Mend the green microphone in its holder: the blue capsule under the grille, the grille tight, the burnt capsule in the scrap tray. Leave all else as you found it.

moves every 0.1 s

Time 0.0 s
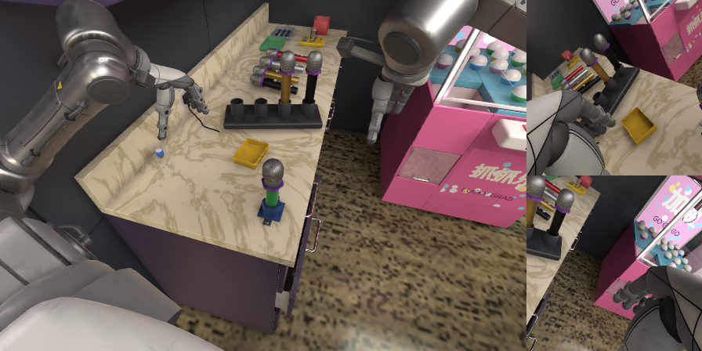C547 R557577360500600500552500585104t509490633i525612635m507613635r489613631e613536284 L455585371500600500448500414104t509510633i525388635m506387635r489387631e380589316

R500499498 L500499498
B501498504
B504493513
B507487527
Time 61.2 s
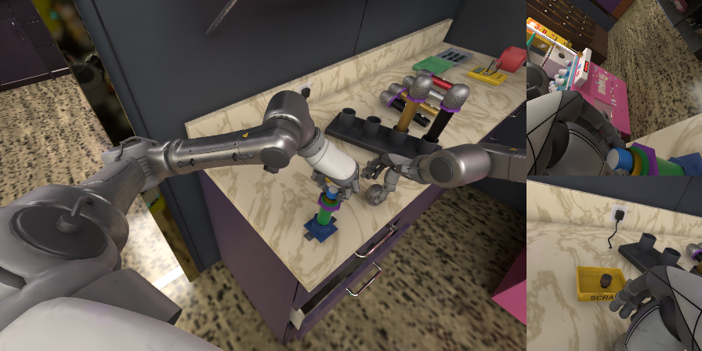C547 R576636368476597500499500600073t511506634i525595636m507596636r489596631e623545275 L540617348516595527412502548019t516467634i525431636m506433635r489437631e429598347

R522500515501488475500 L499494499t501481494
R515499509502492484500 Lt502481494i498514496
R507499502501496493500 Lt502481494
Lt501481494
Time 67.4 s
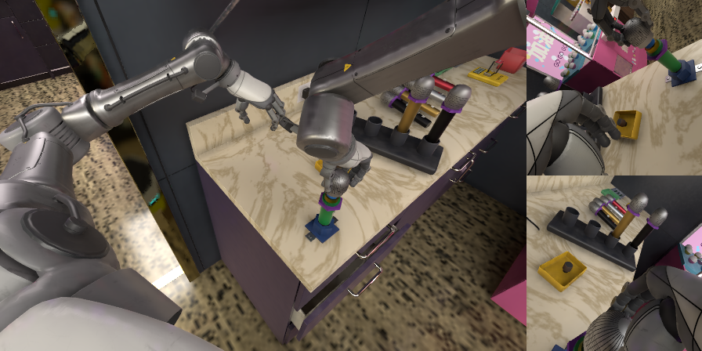C547 R542610347500600500580500561046t514520634i525582635m507582636r489575631e569499290 L497604396508595530402502521060t512487634i525411635m506411635r489411631e400577341

R500510498t502534490
R501503498t502534490
Rt502534490
Rt502534490
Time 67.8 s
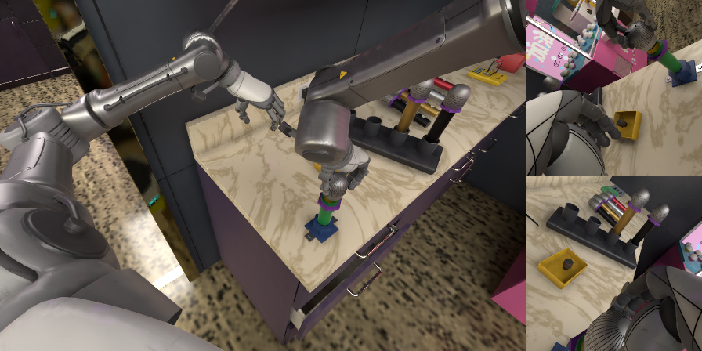C547 R541612348500600500580500560046t514520634i525582635m507582636r489575631e568501291 L497603396508595530402502521060t512487634i525411635m506411635r489411631e399577341

Rt502534490 L499499499
R500500498t502534490
R500502498t502534490
R500502498500499500500t502534490
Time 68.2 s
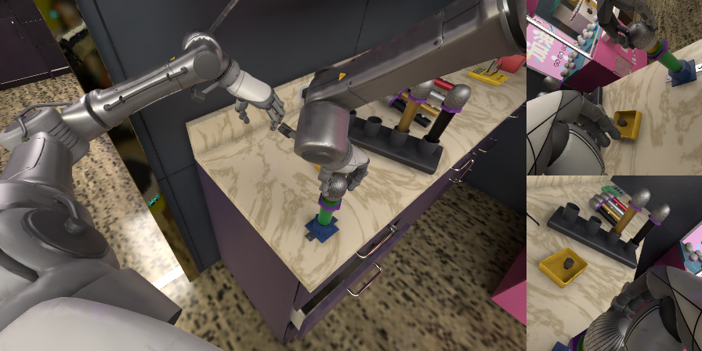C547 R541613347500600500580500561046t514520634i525582635m507582636r489575631e568501291 L497604396508595530402502521060t512487634i525411635m506411635r489411631e399577341

R500502498500498500500t502534490
R500501498500494500500t502534490
R500500498500488500500t502534490
R500500498501484500500t502534490
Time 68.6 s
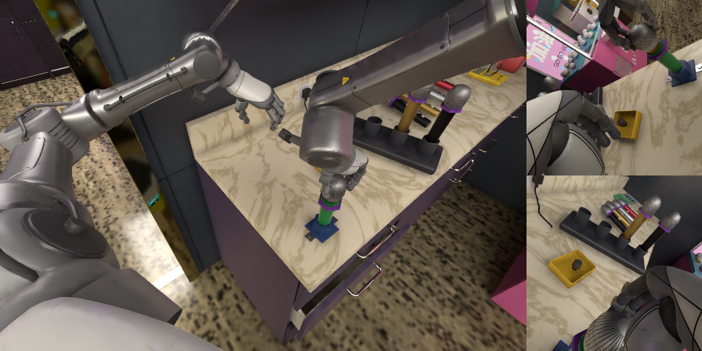C547 R541613347500600500571500570046t514520634i525582635m507582635r489575631e569501291 L497604396508595530402502521060t512487634i525411635m506411635r489411631e399577341

R501500498501481501500t502534490
R501500498500480501500t502534490i498478495
R501500498500481500500t502535490
R501500499500481500500t502534490e510498496
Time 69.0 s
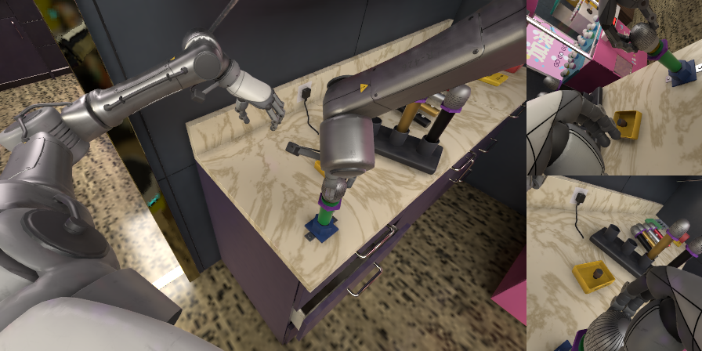C547 R541614347500600500548500587046t514520634i526581635m507582635r489575631e574499289 L497604396508595530402502521060t512487634i525411635m506411635r489411631e399577341

R500499498500480500500t502534490
R500498498500480500500t502534490
R501499498500481500500t502534490
R501501498500481501500t502534490
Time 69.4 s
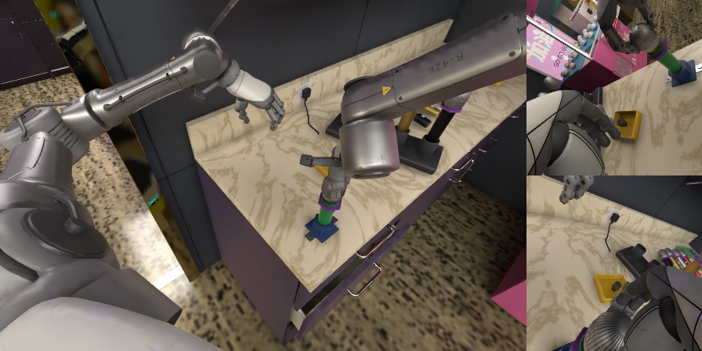C547 R541614347500600499521500598046t514520634i526581635m507582635r489575631e580498287 L497603396508595530402502521060t512487634i525411635m506411635r489411631e399576341

R501501498500481501500t502534490
R501500498501486500500t502534490i497479495
Rt502534490
Rt502534490
